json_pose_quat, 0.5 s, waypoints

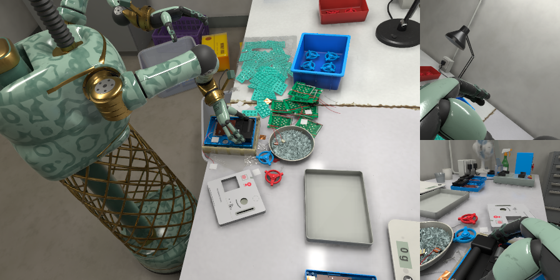R 366 -240 799, 46 -51 -73, -71 -70 3, 77, tips 17 -6 105, 19 84 105, 5 83 105. L 332 -101 1104, 10 -97 -24, -100 -9 -3, 81, tips 13 10 103, 18 -89 104, 3 -89 105. Camera 36 -778 1544, 24 59 -77, 82 -55 -17
{"right": {"position": [0.366, -0.240, 0.799], "rotation": [0.158, 0.859, -0.354, 0.334], "gripper": 0.077, "thumb": [0.017, -0.006, 0.105], "index": [0.019, 0.084, 0.105], "middle": [0.005, 0.083, 0.105]}, "left": {"position": [0.332, -0.101, 1.104], "rotation": [0.406, 0.574, -0.538, 0.464], "gripper": 0.081, "thumb": [0.013, 0.010, 0.103], "index": [0.018, -0.089, 0.104], "middle": [0.003, -0.089, 0.105]}}

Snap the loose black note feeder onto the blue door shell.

{"right": {"position": [0.367, -0.242, 0.801], "rotation": [0.152, 0.859, -0.357, 0.333], "gripper": 0.062, "thumb": [0.016, 0.042, 0.101], "index": [0.017, 0.052, 0.106], "middle": [0.004, 0.065, 0.103]}, "left": {"position": [0.332, -0.103, 1.104], "rotation": [0.405, 0.575, -0.539, 0.464]}}
